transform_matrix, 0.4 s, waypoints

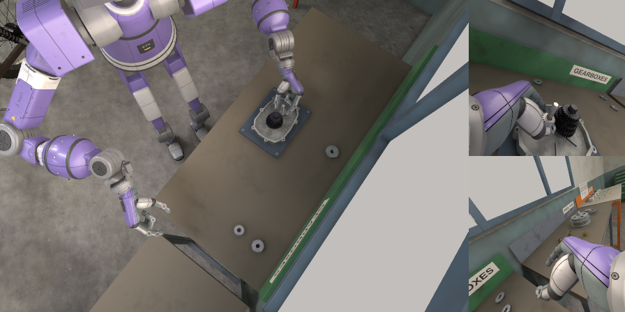R 551 -201 161, 58 58 -57, 71 -71 0, 30, tips 15 16 124, 15 77 126, 7 44 74, -10 40 66. L 395 310 56, 41 -68 -61, -86 -52 0, 11, tips 16 -29 124, 15 -65 125, 7 -45 65, -10 -42 58. Base. Camera 711 -52 1081, -24 13 -96, 49 87 -1
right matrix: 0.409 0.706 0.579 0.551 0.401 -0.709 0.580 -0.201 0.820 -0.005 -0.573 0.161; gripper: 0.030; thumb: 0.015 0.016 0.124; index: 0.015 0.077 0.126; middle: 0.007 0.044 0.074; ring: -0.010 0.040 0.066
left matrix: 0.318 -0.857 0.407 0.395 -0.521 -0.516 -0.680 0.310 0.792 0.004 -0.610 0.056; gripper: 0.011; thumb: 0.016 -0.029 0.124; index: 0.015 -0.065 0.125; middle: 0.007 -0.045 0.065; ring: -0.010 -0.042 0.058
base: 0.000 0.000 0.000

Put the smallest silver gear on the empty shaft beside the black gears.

right matrix: 0.408 0.706 0.579 0.551 0.401 -0.709 0.580 -0.201 0.820 -0.005 -0.572 0.161; gripper: 0.029; middle: 0.007 0.044 0.073; ring: -0.010 0.040 0.065
left matrix: 0.318 -0.857 0.406 0.394 -0.522 -0.516 -0.679 0.309 0.791 0.004 -0.612 0.046; gripper: 0.013; thumb: 0.016 -0.027 0.124; index: 0.015 -0.066 0.126; middle: 0.007 -0.045 0.066; ring: -0.010 -0.042 0.059
